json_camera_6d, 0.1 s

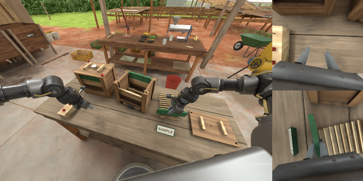R 241 158 670, -30 63 71, 13 -71 69, 14. L -350 113 666, 5 42 91, 89 39 -23, 52. Base. Head -11 45. Camera 1480, 0 -70 -71
{"right": {"position": [0.241, 0.158, 0.670], "rotation": [-0.943, -0.305, -0.132, 0.134, -0.712, 0.689], "gripper": 0.014}, "left": {"position": [-0.350, 0.113, 0.666], "rotation": [0.448, -0.821, 0.353, 0.892, 0.387, -0.233], "gripper": 0.052}, "base": [0.000, 0.000, 0.000], "head": [-0.184, 0.788]}

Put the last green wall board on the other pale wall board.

{"right": {"position": [0.240, 0.121, 0.633], "rotation": [-0.944, -0.307, -0.118, 0.145, -0.711, 0.688], "gripper": 0.000}, "left": {"position": [-0.350, 0.113, 0.666], "rotation": [0.448, -0.821, 0.353, 0.892, 0.387, -0.233], "gripper": 0.052}, "base": [0.000, 0.000, 0.000], "head": [-0.185, 0.788]}
